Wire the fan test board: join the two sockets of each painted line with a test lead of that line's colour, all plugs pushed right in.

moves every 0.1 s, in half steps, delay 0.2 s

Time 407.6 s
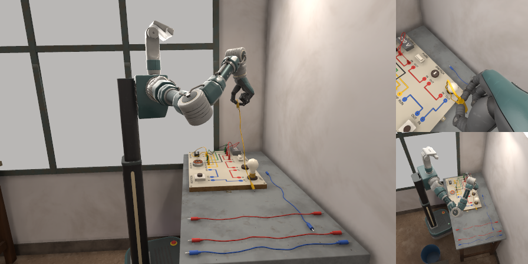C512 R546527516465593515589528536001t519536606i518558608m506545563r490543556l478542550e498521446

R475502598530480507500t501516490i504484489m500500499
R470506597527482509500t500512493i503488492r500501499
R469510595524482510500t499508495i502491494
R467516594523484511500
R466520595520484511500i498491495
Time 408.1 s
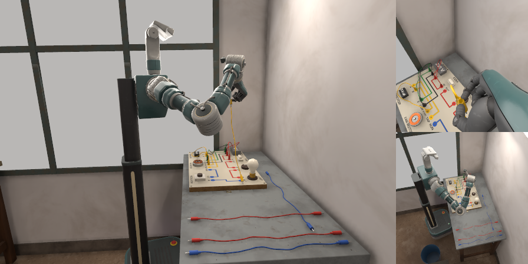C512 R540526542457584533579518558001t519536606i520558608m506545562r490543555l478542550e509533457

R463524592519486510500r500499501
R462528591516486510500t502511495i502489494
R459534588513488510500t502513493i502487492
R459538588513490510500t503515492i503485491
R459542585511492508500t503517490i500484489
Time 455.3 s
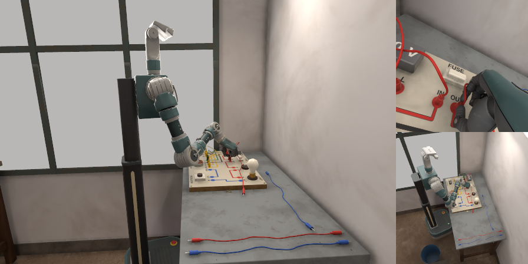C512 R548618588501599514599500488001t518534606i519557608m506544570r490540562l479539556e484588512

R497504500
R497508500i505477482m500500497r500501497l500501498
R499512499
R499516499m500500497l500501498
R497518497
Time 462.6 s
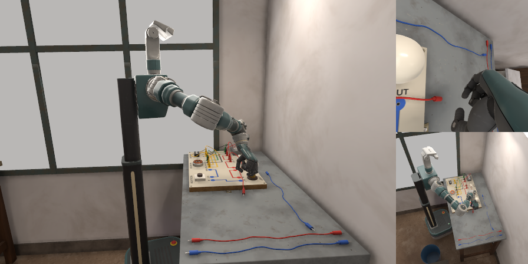C512 R551605496462592487572520434009t518529607i518565608m506543574r490541566l479539559e508527454

R494496494513568510500
R493504496511566511500e500500500
R494514497510566513500e503502503
R494518497509566514500
R496522499507566518500
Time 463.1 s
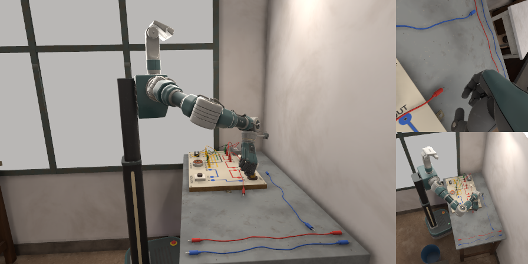C512 R550603496459588526520536409009t518529607i518565608m506543574r490541566l479539559e507526453

R496522499507566518500
R496522501506566520500
R496522501506564523500
R496524501507564524500
R497524500506564525500
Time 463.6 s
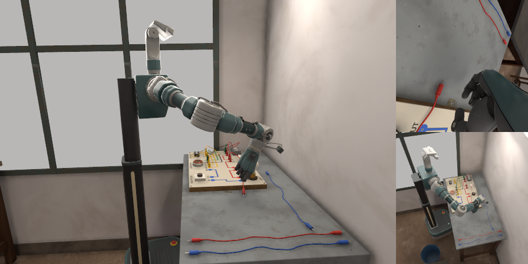C512 R550608497471579553459540418009t518529607i518565608m506543574r490541566l479539559e507529454

R497524500506562528500
R499522501505560530500
R499522501503560531500
R497522503499558533500e506522514
R497520500498552531500e506518514
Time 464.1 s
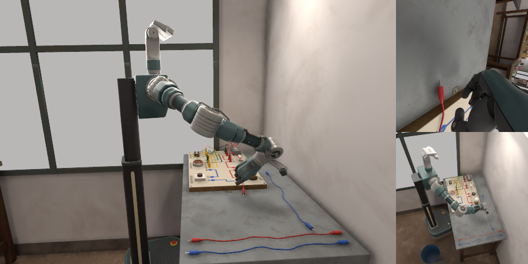C512 R550615497489571569414527458009t518529607i518565608m506543574r490541566l479539559e507535457

R499516501496542527500
R497510500497530520500
R497504503497520514500
R497502503
hold
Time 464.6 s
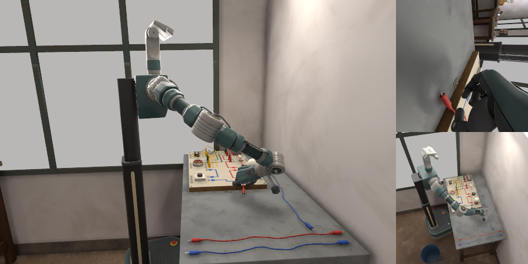C512 R551620497501571570400503499009t518529607i518565608m506543574r490541566l479539559e508540459

hold
hold
R497510497500504500500
R499524496499506499500
R500534497499506499500
R500534500499506499500
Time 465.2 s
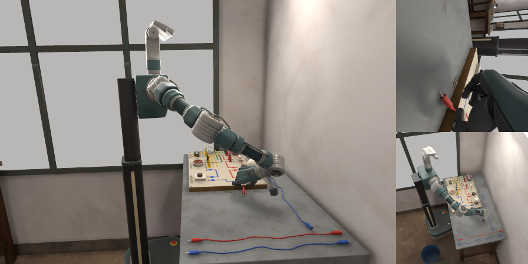C512 R551621497502572570400500504009t518529607i518565608m506543574r490541566l479539559e508541460

R499528501
R497518500
R497510500
R497502500500500500500
hold
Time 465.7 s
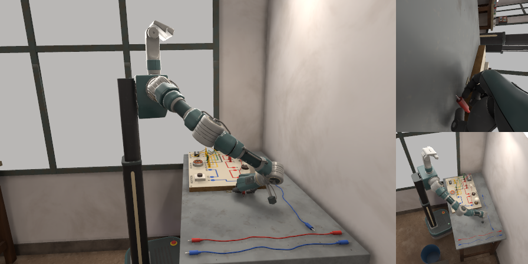C512 R552629496505572569400500508009t518529607i518565608m506543574r490541566l479539559e509545463

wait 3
Rt500505500i501494500
hold
Ri501494500
Ri500494500
Rt500499500i500499499
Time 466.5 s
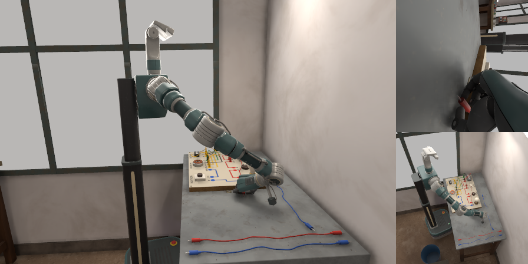C512 R552629496505572569400500508004t518533607i518560609m506543574r490541566l479539559e509546464

Rt500500498i500497497r500500499
Rt500505496i501494495m500500497r500500497l500500497
Rt501508495i502492495l501500497
Ri501493497m500500497r500500497
Rt501507497i502492497m500500497r500500497l501501498
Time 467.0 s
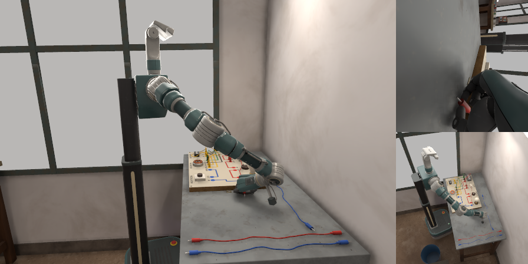C512 R552629496505572569400500508001t518533605i519557607m506543573r490541565l479539559e509546464

Rm500500497l501500498
Ri501491496m500500497r500500497l500500498
R496498501m500500497l500500498
Rm500500497r500501497l500500498
hold
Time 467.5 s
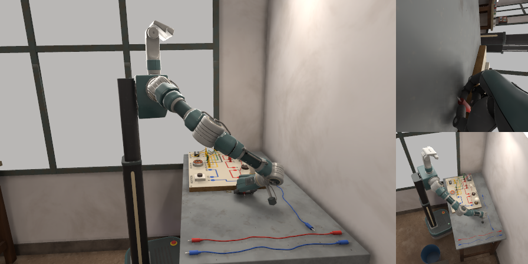C512 R552629496505572569400500508000t518535605i520556608m506543568r490540561l479540555e509546464

Rm500501497r500501498l500501498
hold
Rr499501498
R497494503t501512494i503486491l500501500
R496488501t502518490i504481487
R499476501500498497500r500501500l500501500
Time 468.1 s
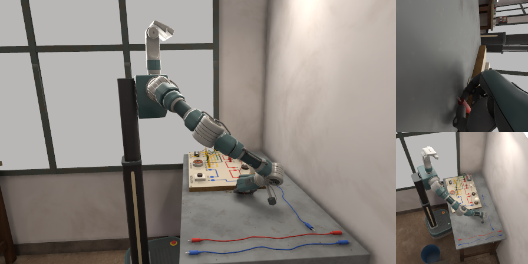C512 R551629496505572569400500508000t518535605i518556608m506544563r490542557l479541552e509546464

R500462503501496493500t502520489i504480487m500501500
R506446506505490486500
R511432508510482476500i504481486r500501499
R519422515514472466500
R526416522515466456500
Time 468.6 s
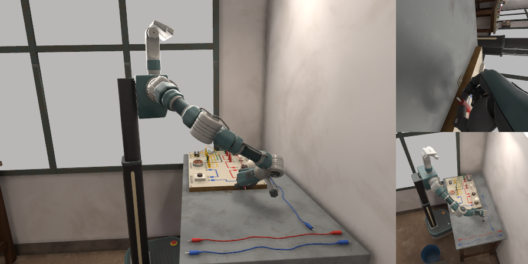C512 R553620497507570571400507503000t517535605i519555608m506545563r490543556l478542551e507541459

R530416526518462450500
R527416529519460449500
R527420535519458449500
R526424539519458449500
R525428546520460447500
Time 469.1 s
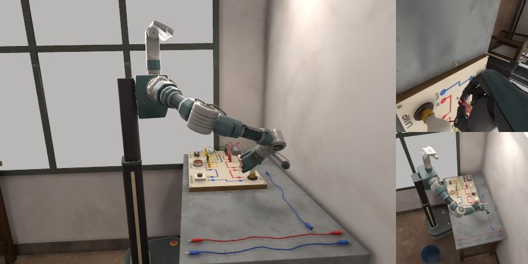C512 R560598504508555583416548475000t517535605i519555608m506545563r490543556l478542551e503531452

R522432552518460447500e500480494
R519438558518458447500e504484499
R517444563518458447500
R512454571516460446500
R508462575516460446500
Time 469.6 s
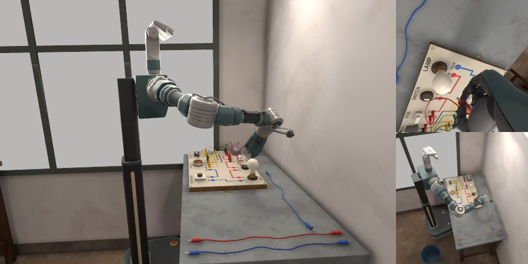C512 R567580517496540592461584462000t517535605i519555608m506545563r490543556l478542551e503525450

R501474579516460446500
R496486582515462445500
R490500582513464443500
R484512579510464443500
R477526575510464443500
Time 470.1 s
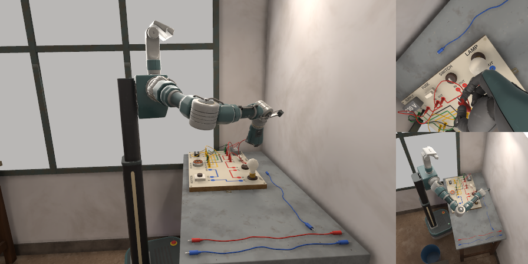C512 R568573537480533592520593471000t517535605i519555608m506545563r490543556l478542551e505527452

R471536570512466442500t505520489
R467546563510468440500
R465552556508470440500
R464560549506470439500e489528503
R461564543506472436500
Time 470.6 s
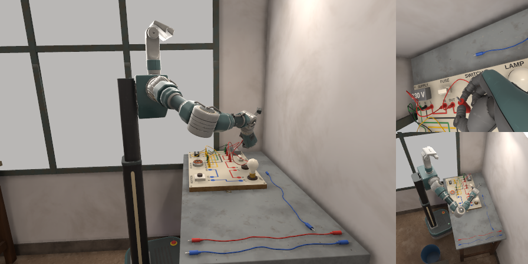C512 R561582555470539587571570493000t518535605i519555608m506545563r490543556l478542551e504534453

R461568535506476436500
R461570529505478438500
R464570523503482445500
R469570517502486455500
R476564510501490467500
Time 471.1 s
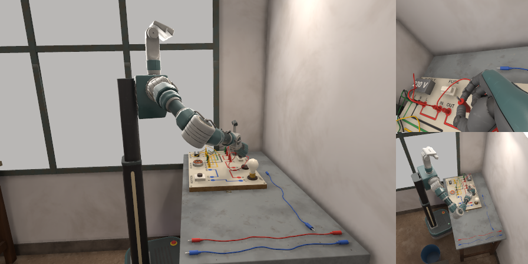C512 R552600564475552582596521516000t518535605i519555608m506545563r490543556l478542551e499544455

R486554506501494479500
R493540504500498489500
R497524503
R497512500
R497504500
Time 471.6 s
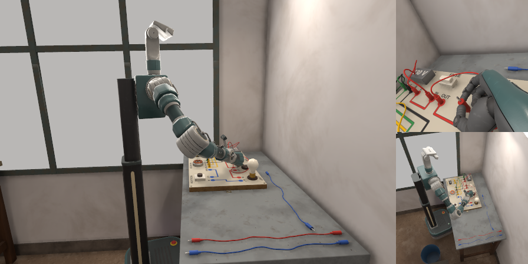C512 R548614567481556581597499523000t518535605i519555608m506545563r490543556l478542551e494554459

hold
hold
R500506500t503516492i504482487
R503512500t503514493i504484488l500500499
R503512500499502501500t502513494i503485490
R501510501t502512495i503486491
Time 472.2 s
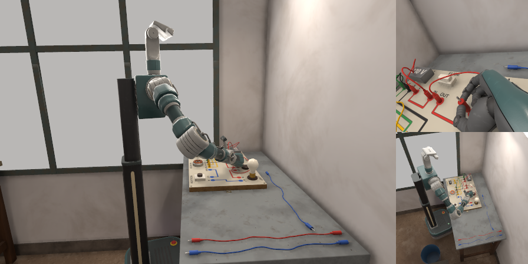C512 R548615566481556580597500523000t518535605i519555608m506545563r490543556l478542551e494555459

R499508504500500500500i503487491
R500506503t501511495
R499506501t500511495i502488492
R497508500
hold
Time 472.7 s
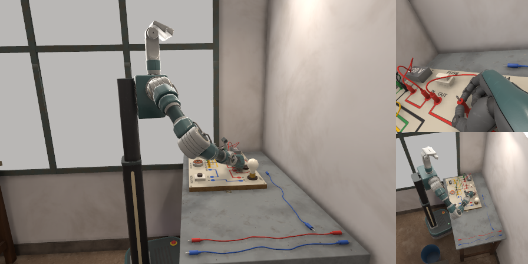C512 R550618567482556581597500522001t520534606i519555608m506545563r490543556l478542550e495556461

Rt499511495
hold
hold
R497502497487500499500
R497500494474500495500
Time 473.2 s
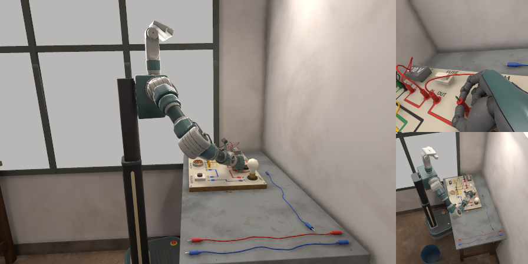C512 R550618567482556581597500522001t520534606i521555608m506545563r490543556l478542550e495556461

R497500492469500492500
R498500490469500492500
R498502493467500493500
R499504496467500493500
R500500500469500492500
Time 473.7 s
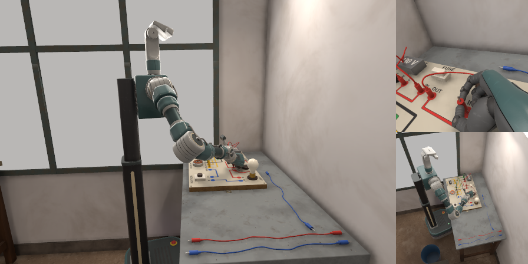C512 R549619565484569570597500523001t520534606i521555608m506545563r490543556l478542550e490561461

R500500500467500491500t501510496
R499496501467500491500
R499496501472502492500
R497498503482500496500t502511495i500489493
R497498503493500499500
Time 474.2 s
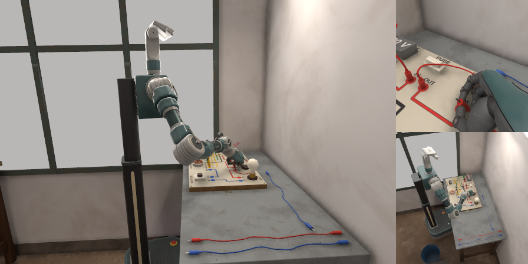C512 R550620563489589544597500522001t518534607i521555608m506545563r490543556l478542550e490564465

hold
hold
R497490500
R497482500
R499470501e510484490
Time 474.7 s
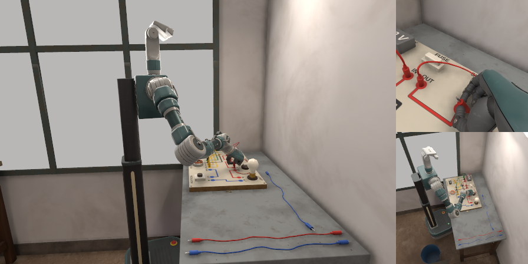C512 R550620563491592537598501522001t519534607i519555608m506545563r490543556l478542550e491566467

R499466501506500500500e508480486
R497474503521500504500
R496488501538498509500
R496498499550498512500
R497504500557500513500
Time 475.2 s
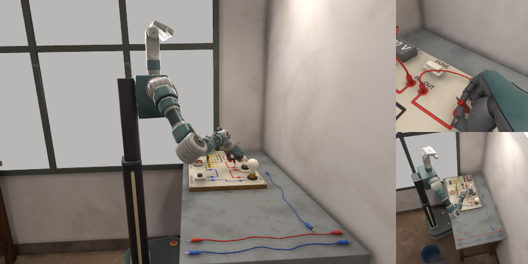C512 R550613564490590543598500522001t519534607i519555608m506545563r490543556l478542550e492562464

R497508503554500513500
R497510503545500511500
R500510500530502507500i502490494
R499510499514502503500
R496506501506500500500
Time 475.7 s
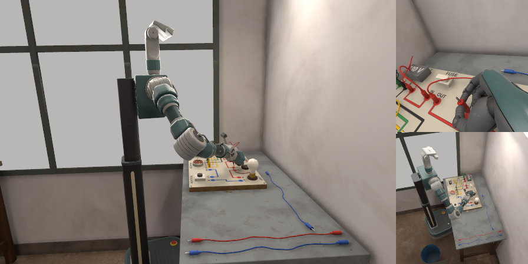C512 R549613565481560577597500523001t519534607i519555608m506545563r490543556l478542550e493555459

hold
hold
hold
hold
R496504507
R496510510
